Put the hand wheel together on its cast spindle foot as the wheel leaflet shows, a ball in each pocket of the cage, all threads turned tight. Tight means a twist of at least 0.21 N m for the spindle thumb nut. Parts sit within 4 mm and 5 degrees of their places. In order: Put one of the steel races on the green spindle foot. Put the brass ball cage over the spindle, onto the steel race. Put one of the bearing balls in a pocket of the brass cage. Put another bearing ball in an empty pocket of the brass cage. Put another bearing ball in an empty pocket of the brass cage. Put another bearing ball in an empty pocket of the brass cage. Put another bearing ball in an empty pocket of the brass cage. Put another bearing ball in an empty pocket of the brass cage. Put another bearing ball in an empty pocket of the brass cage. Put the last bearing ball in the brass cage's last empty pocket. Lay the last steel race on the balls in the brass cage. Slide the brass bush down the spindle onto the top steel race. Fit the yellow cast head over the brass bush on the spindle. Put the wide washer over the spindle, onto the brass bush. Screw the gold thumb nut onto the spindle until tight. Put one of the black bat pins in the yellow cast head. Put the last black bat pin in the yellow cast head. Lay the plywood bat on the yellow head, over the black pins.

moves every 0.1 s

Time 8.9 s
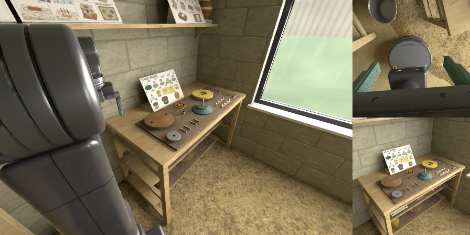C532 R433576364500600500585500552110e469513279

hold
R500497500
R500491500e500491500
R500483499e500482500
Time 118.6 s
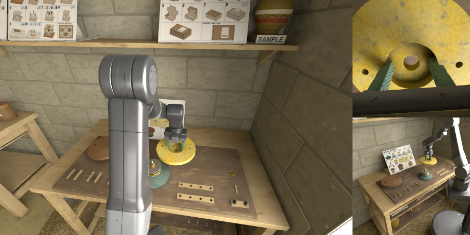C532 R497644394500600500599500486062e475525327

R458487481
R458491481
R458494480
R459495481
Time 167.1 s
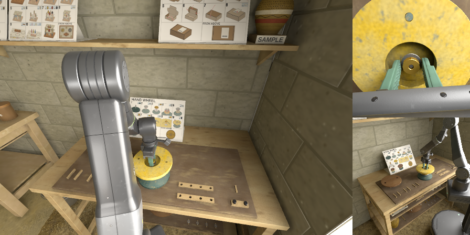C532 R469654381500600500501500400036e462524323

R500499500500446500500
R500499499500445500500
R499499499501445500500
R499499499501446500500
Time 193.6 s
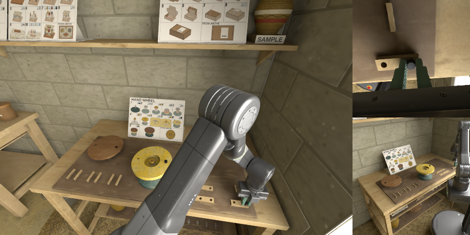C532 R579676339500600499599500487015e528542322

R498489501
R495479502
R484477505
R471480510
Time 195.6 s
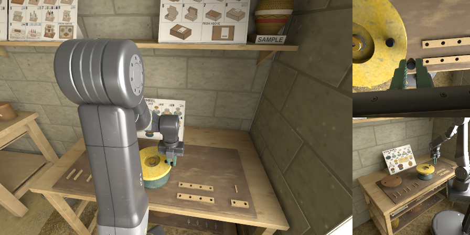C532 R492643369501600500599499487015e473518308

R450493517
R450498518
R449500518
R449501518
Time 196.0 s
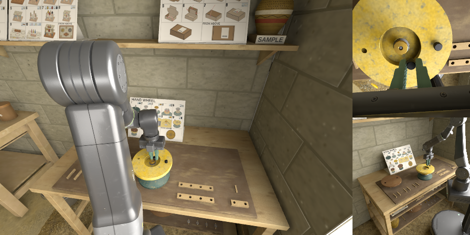C532 R470642377501600500599499487015e466518310

R450502517
R452502517
R461502513
R473501509
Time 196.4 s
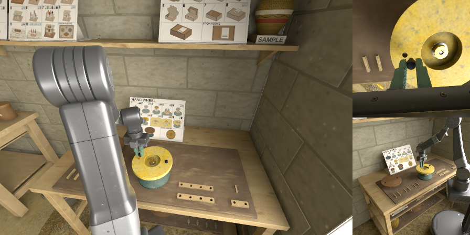C532 R452643383501600500599499487015e458521315

R487500505
hold
R500499500
hold
hold
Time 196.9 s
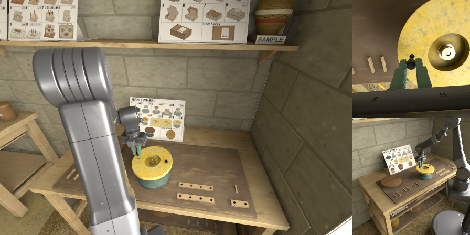C532 R450643384500600500599500487015e456521316

hold
R501500499
hold
R501499499
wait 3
R500506498
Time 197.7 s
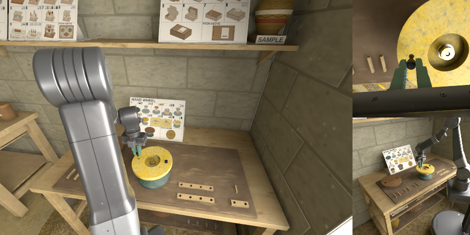C532 R450643384500600500599500487015e457521316

R500512497
R500511498
R501507499
R501505498
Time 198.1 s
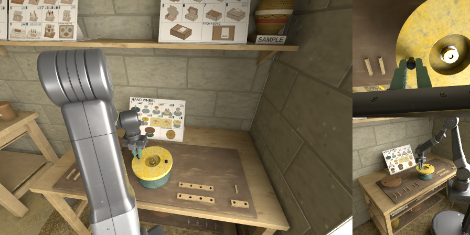C532 R450647384500600500599500487015e456523319

R500505498
R500507499
R500508500
hold
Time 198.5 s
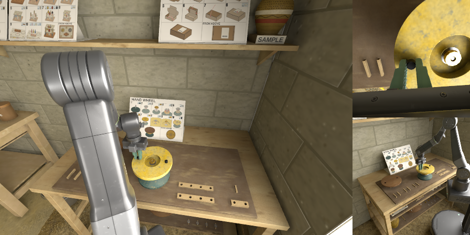C532 R450650383500600500599500487015e455524321

R500501499
hold
hold
hold
R500499499500500500510
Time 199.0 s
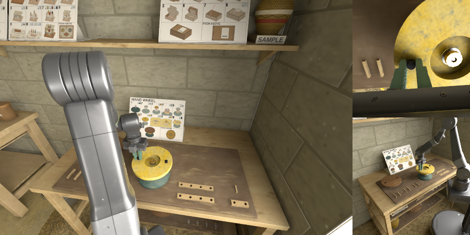C532 R450651383500600500599500487015e455524321

R500499499500500500508
hold
hold
hold
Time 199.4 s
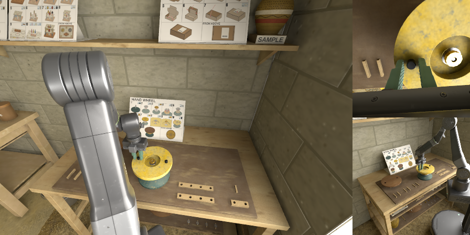C532 R450651383500600500599500487023e455524321

hold
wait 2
R500493499
R500485498500500500539
R500477493
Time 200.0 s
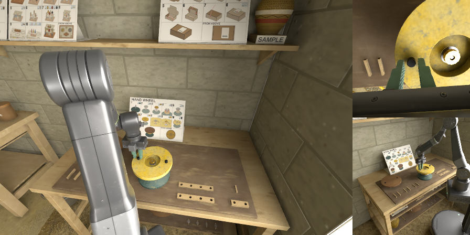C532 R450648383500600500599500487023e456523319

R499474489500500500540
R498478488500500500540
R498486489500500500540
R499493494500500500533
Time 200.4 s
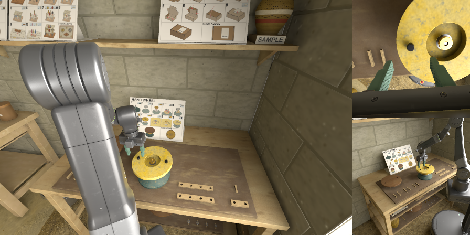C532 R449639379500600500599500487063e458519310

hold
hold
hold
hold
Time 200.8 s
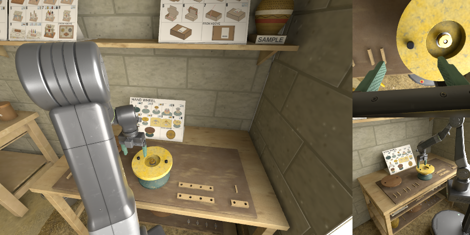C532 R449638379500600500599500487090e458519309

hold
B497497504
B490490515
B479479530
B470469543
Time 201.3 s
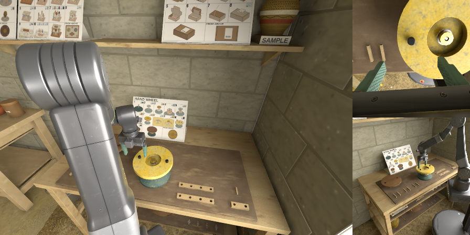C532 R450638379501600500599499487090e460519310

B461460549
B456456552
R510509515 B454460549
B459468545
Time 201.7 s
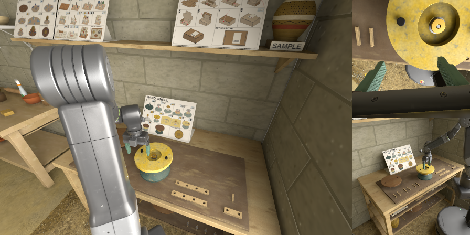C532 R453639384500600500599500486090e459521319

B471474542
B481486536
B496499523
hold
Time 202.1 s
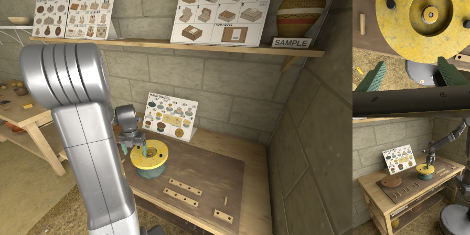C532 R448638381500600500599500487090e457519313

hold
hold
hold
hold
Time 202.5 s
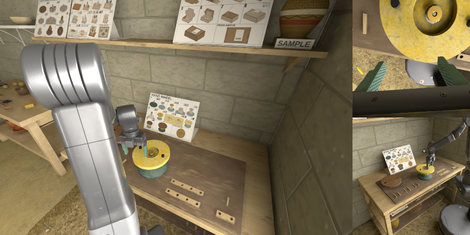C532 R450638381500600500599500487090e458519314

hold
hold
R500502502
R496503506501500502500
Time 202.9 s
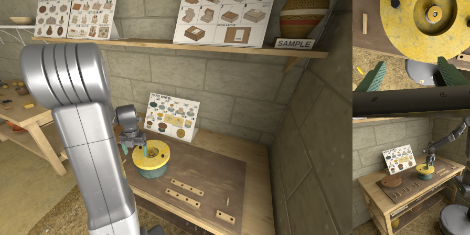C532 R450638381500600500599500487090e458519314

R487504512503501504500
R478506518505502507500
R468508525507503510500
R460508532510504512500
